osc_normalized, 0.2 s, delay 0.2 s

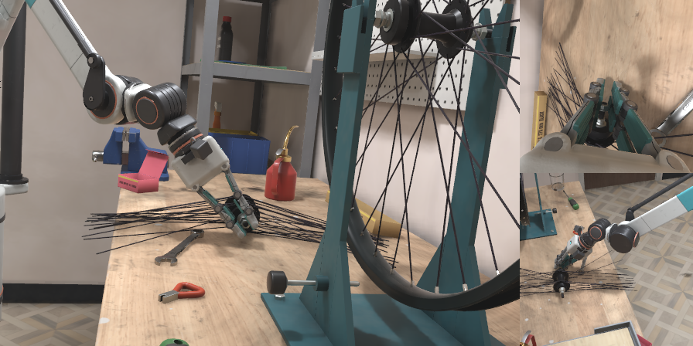R 788 117 39, 61 26 -75, -58 -49 -65, 14. Camera 1303 -673 275, -52 84 -15, 84 54 10

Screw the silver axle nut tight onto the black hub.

[0.014, 0.012, -0.003, -0.319, 0.388, -0.006, 1.00]
